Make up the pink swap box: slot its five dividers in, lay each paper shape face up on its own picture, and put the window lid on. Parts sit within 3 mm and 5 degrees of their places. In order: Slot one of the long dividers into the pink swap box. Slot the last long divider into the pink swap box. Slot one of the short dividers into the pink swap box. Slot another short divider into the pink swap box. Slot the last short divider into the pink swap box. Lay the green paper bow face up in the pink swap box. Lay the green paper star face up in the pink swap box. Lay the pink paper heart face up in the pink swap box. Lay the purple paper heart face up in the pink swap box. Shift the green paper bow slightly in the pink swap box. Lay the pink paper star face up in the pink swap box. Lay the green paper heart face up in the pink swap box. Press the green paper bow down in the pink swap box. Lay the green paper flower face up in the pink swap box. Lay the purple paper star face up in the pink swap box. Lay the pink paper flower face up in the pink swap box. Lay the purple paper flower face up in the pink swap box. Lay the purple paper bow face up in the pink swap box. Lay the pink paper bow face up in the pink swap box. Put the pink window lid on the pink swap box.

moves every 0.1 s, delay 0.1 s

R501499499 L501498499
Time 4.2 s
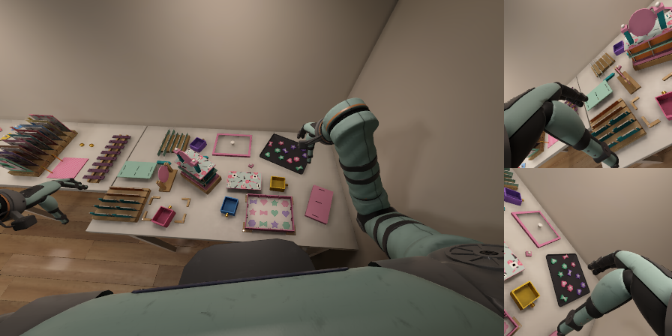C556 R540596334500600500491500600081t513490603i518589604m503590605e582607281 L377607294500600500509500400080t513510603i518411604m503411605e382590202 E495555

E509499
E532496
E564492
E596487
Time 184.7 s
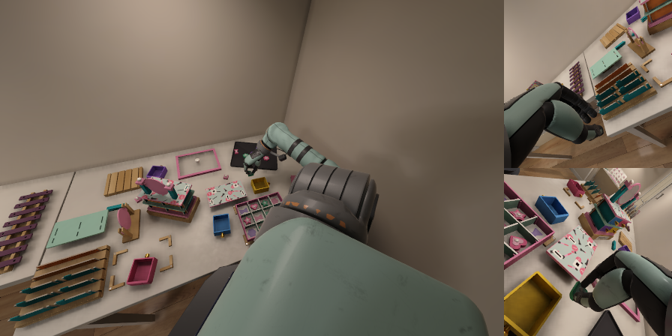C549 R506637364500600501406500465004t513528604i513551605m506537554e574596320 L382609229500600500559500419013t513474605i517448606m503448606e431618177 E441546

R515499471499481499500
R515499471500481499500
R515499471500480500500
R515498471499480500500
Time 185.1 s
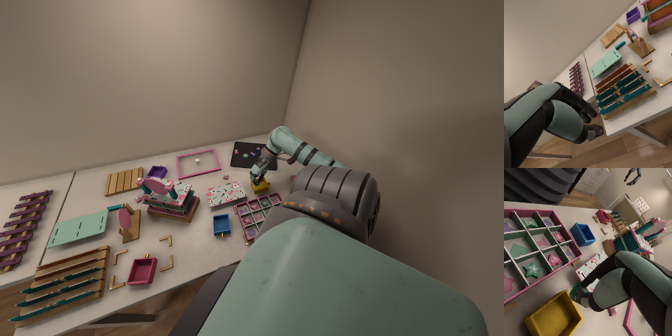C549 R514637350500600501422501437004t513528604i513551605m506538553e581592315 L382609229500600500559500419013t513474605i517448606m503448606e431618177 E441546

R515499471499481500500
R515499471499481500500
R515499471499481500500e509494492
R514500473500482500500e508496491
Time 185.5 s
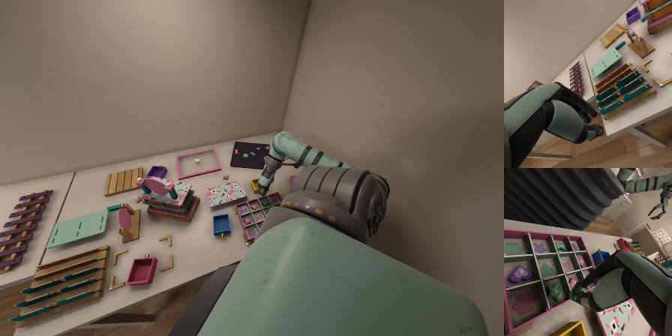C549 R519637340499600501441500419004t513528604i513551605m506538553e585589313 L382609229500600500559500419013t513474605i517448606m503448606e431618177 E441546

R512503476500484500500e507497492
R510510481499488499500e503502493
R507516486499491499500t500505499i501495499
R504519492500495500500t500503499i500497499m500499502
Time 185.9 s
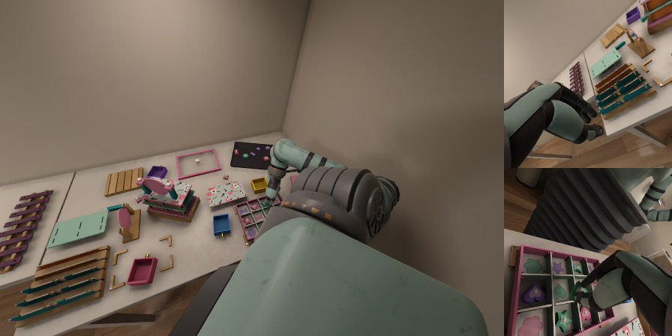C549 R525640329500600500464500407004t513528604i513551605m506538553e588590308 L382609229500600500559500419013t513474605i517448606m503448606e431618177 E441546

R502519496m500499503
R500515498
R500511499m499500502
R500505499
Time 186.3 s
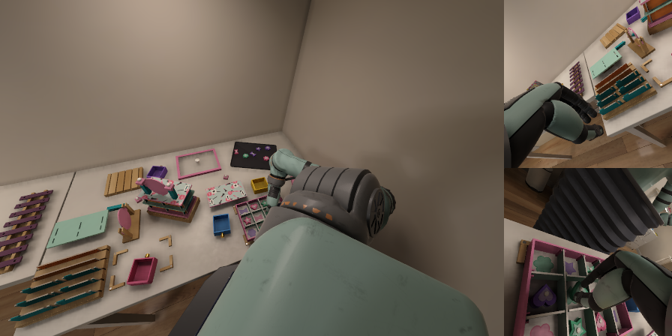C549 R526649327499600500466500406004t513528604i513551605m506537555e586594305 L382609229500600500559500419013t513474605i517448606m503448606e431618177 E441546

hold
hold
R500500500
R500502500
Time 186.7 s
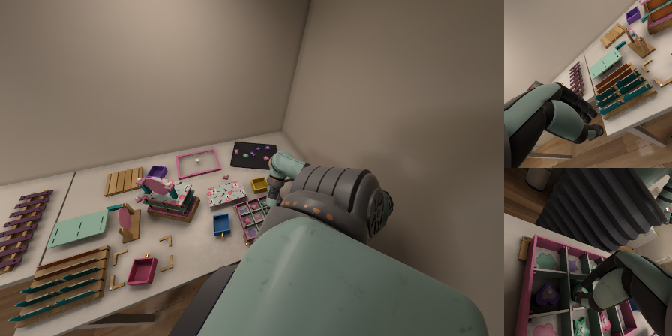C549 R526650328499600500466500406004t513528604i513551605m505537556e585595305 L382609229500600500559500419013t513474605i517448606m503448606e431618177 E441546

R500502499
R500502499500500499500m500500501
Rt500502499i500498499m500500502
R500498500t500499500i500501500m500501503
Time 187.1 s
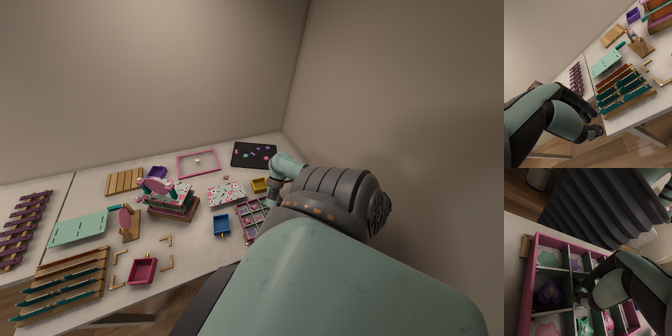C549 R526651327500600500466500406004t513528604i513551605m505537557e585595305 L382609229500600500559500419013t513474605i517448606m503448606e431618177 E441546

R500493500t500497500i500502500m500501503
R500487499m500500502
R500480498m500500502e505491504
R500474498500498500500t500502500i500498500m500499503
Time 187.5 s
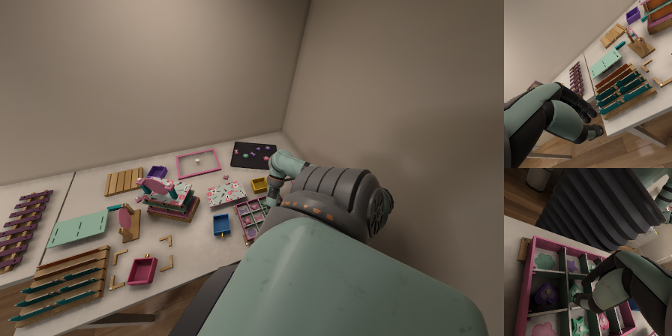C549 R526648328500600500466500406007t513525604i513553605m505537560e586593306 L382609229500600500559500419013t513474605i517448606m503448606e431618177 E441546

R498473494500494500500
R496477490500490500500t501506499i501494499m500499499
R494485486500486500500t500501500i500499500m500500501
R493493484499483500500t500503499i500497499m501500500
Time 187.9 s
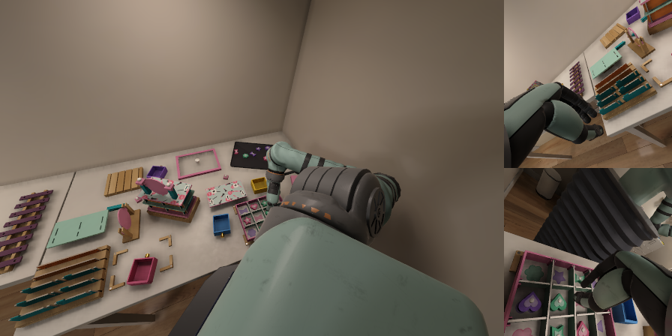C549 R524637324500600501480501402001t513529604i514549605m505536561e588586313 L382609229500600500559500419013t513474605i517448606m503448606e431618177 E441546

R493497483499481500500t499499501i499501501m500500501e491501513
R492498482500481501500t500501500i500499500
R493499482500481501500t500505499i501495499m500500498
R493501483500481500500t500499500i500501500m500500501
